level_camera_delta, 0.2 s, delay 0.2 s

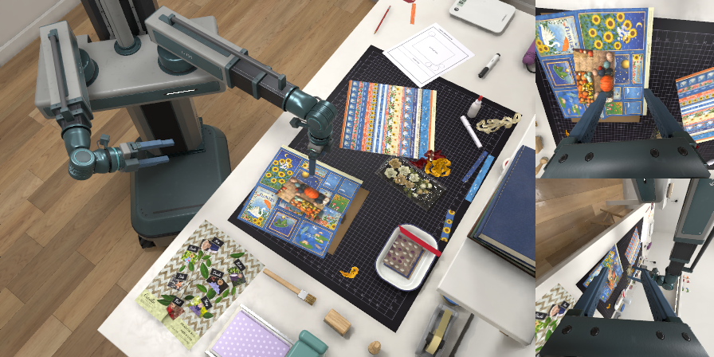R -345 1156 735, 79 45 43, 39 -89 22, 60. L 93 1287 766, 0 100 0, 45 0 89, 70. Camera 2179, -4 87 48, 100 5 0

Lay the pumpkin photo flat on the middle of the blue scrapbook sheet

done
